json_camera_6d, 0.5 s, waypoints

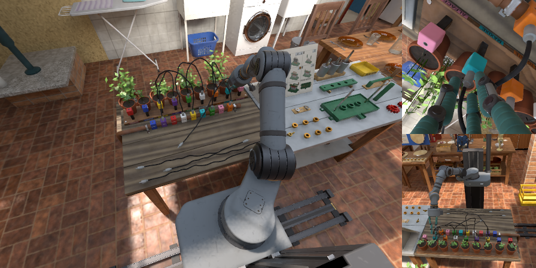R 179 -298 1031, -18 0 98, 2 100 0, 27. Base. Head -17 54. Camera 790, 0 -59 -81
{"arm": {"position": [0.179, -0.298, 1.031], "rotation": [0.984, -0.017, 0.179, 0.017, 1.000, 0.002], "gripper": 0.027}, "base": [0.000, 0.000, 0.000], "head": [-0.296, 0.942]}

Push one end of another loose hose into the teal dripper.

{"arm": {"position": [0.200, -0.296, 0.920], "rotation": [0.984, -0.016, 0.180, 0.016, 1.000, 0.004], "gripper": 0.027}, "base": [0.000, 0.000, 0.000], "head": [-0.295, 0.942]}
